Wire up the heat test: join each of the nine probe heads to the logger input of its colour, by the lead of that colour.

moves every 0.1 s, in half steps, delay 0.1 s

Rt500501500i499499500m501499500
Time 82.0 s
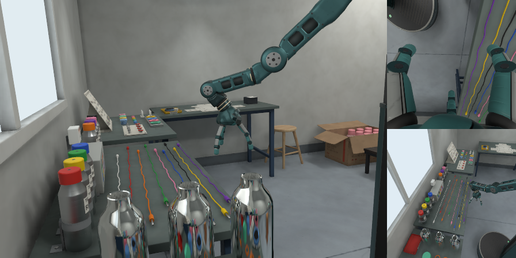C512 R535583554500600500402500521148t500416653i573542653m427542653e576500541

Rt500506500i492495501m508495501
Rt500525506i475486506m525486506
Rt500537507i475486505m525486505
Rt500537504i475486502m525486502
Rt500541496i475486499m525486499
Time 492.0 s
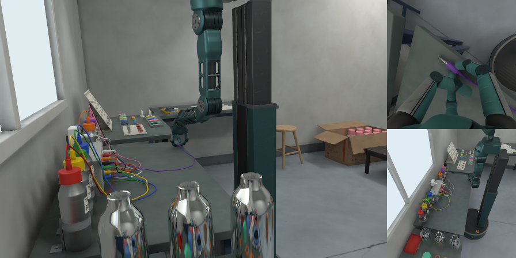C512 R476608681488589545523546414026t500530607i515509652m486508652e518544586

Rm499501502
Ri502501502m497502502
hold
Ri484491493m516491491
Ri480488487m518489488
Ri482490488m517491489
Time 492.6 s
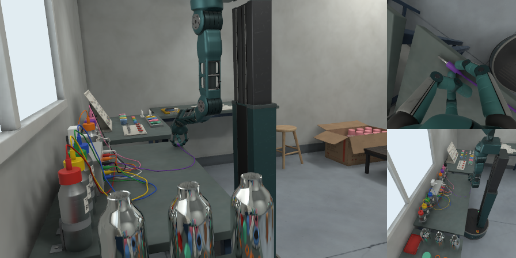C512 R476608681488589545523546414023t500530607i513508653m487507653e518544586

Ri483491489m516492490
Ri484492490
hold
hold
Ri484492491
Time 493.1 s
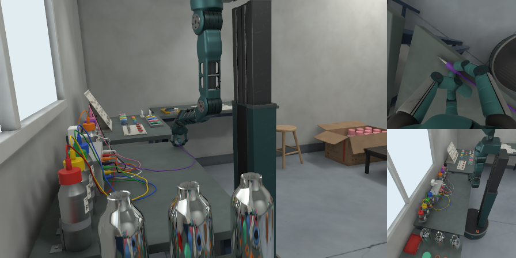C512 R476609681488589544523546414021t500530607i512507652m488507652e518544586

Ri484492491
hold
hold
R502480502500502500500
R500456502500504502500
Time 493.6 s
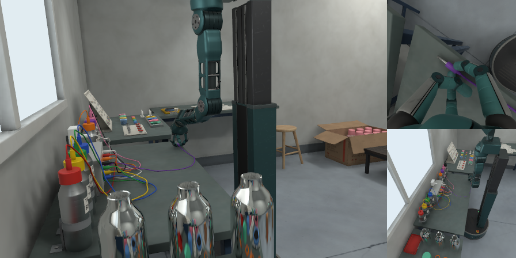C512 R476609681488589544523546414021t500530607i512507652m488507652e518544586

R492428500500504508500
R480412494498506517500
R460398486494508530500
R444392479491512543500
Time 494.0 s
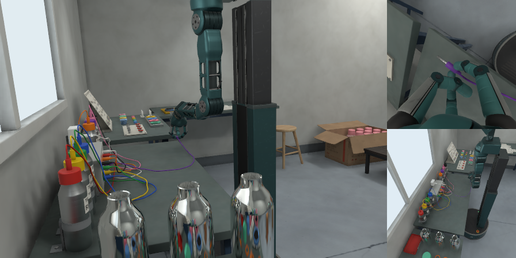C512 R473592681482588544515547413021t500530607i512507652m488507652e520544583

R432392478485514552500
R427396477480514558500
R423398474474512561500
R422402470471510562500
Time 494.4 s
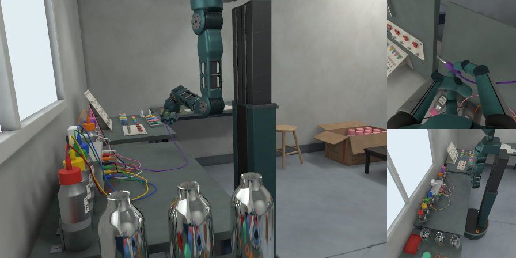C512 R458569676453580538489537408021t500529607i512507652m488507652e519544585

R419406465466508561500
R417412459459506558500
R412422454452502553500
R405432449447500548500
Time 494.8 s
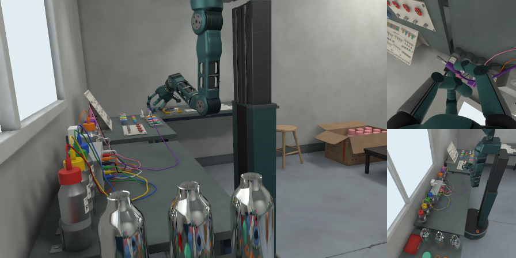C512 R442551669426562526474509404021t500530607i512507652m488507652e516544589

R398446447439500540500
R393462444431500531500
R393478440427502520500
R396492439424504510500
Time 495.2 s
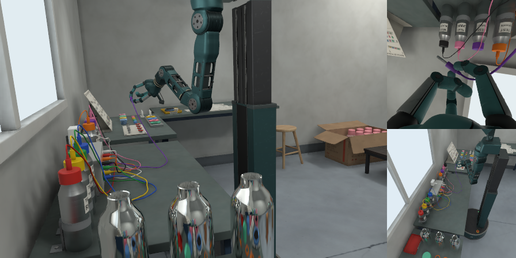C512 R417538655408540501478453414021t500530607i512507652m488507652e503541601

R400502438424504500500
R402508437426506490500
R404510437430510480500
R409512440435512475500
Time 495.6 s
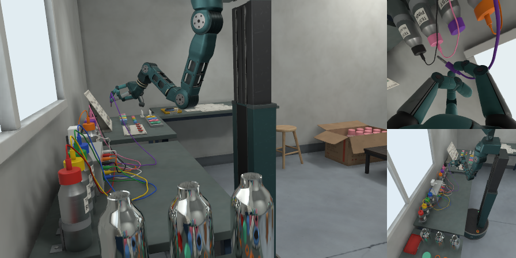C512 R395539642408537484474416453021t500530607i512507652m488507652e486534609

R421516448450514476500
R435518455462512478500
R457518471479508486500
R474516485490504494500
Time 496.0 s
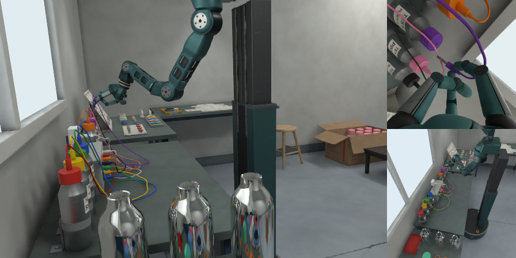C512 R378542631413544478458410487021t500530607i512507652m488507652e473527611

R489510494
R496504499
hold
hold
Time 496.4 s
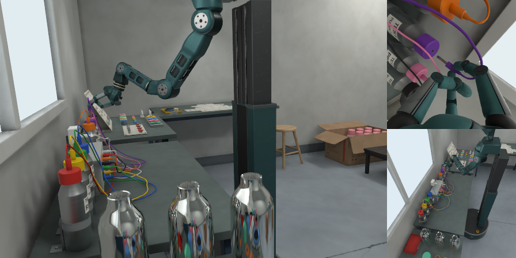C512 R376544630413545478456411489021t500529607i512507652m488507652e472526611

hold
hold
hold
hold
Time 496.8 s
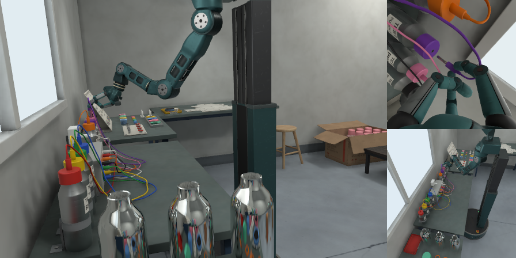C512 R376544630413545478456411489021t500530607i512507652m488507652e472526611

R498508498498500498500
R496518499495498497500
R496520499
R498516500
R500512500
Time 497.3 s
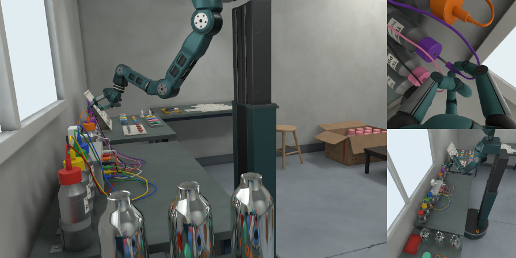C512 R375548630414546476455411490021t500529607i512507652m488507652e472526611

R502512500
R502512500
R500512500
hold
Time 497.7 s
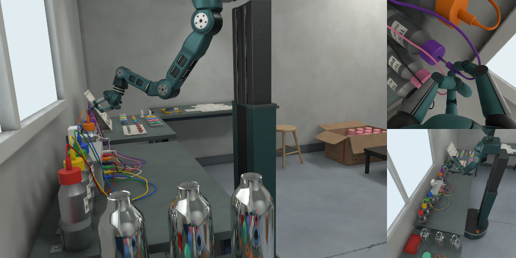C512 R375550630414546477455411490021t500530607i512507652m488507652e473526611

hold
hold
R502502500
R500508500
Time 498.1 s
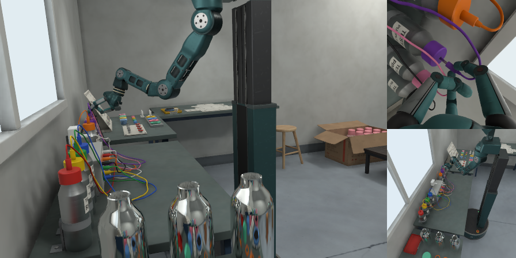C512 R375551630414546477455411490021t500530607i512507652m488507652e473526611

R500512500
R500514500
R500516500
R498516498
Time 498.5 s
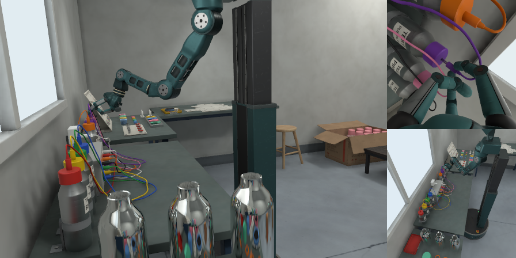C512 R375553630414545477456411490021t500529607i512507652m488507652e473527611

hold
hold
hold
R500506500i506503500m494503500
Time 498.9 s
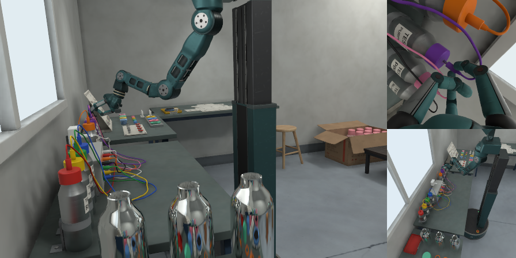C512 R375554630414545477456411490021t500530607i512507652m488507652e473527611

Ri509505500m491505500
R500506500i511506499m489506499
Ri505503500m494503500
Ri498499501m501499501
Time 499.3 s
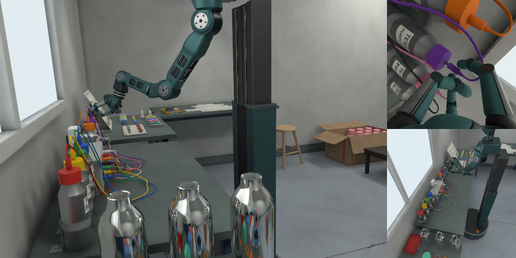C512 R375555630414546477455411491034t500530607i521512651m480512651e473527611

Ri495497501m505497501
Ri495497501m505497501
hold
hold
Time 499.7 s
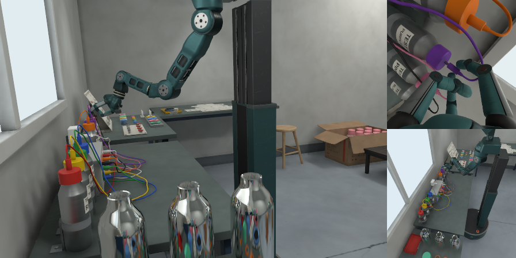C512 R375555630414546477455411490028t500530607i516509653m484509652e473527611

hold
hold
hold
R500488500502500500500
R500476500504500501500
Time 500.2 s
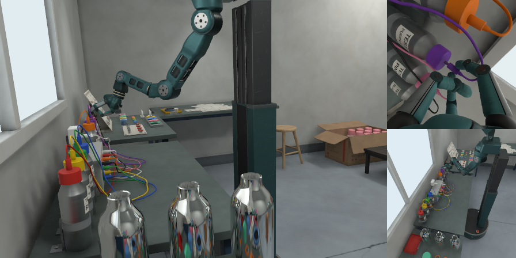C512 R375554630414546477455411490027t500530607i516509653m484509652e473527611

R498476498
R495484497
hold
hold
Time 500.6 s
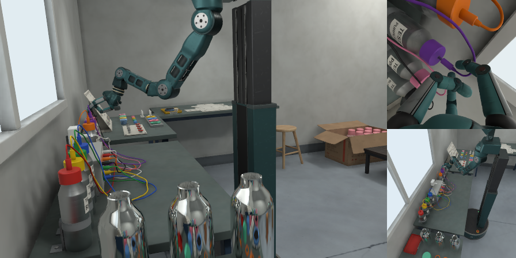C512 R374550630414546478456411489027t500529607i516509653m484509652e472526611

hold
Ri488493497m512493497
hold
hold
Ri490494497m510494497
